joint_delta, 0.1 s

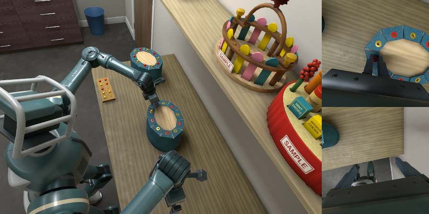R joints -14 140 38 92 -41 100 -151, 385 -288 413, 0 0 -100, 0 -100 0, 110. L joints 111 48 -107 99 -92 74 -128, 543 235 184, 34 0 -94, 1 -100 0, 13. Torso joints 346. Base. Camera 263 -437 1080, 26 56 -79, 94 -33 7

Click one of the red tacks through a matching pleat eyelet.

L507498484501503489502487 B500500500
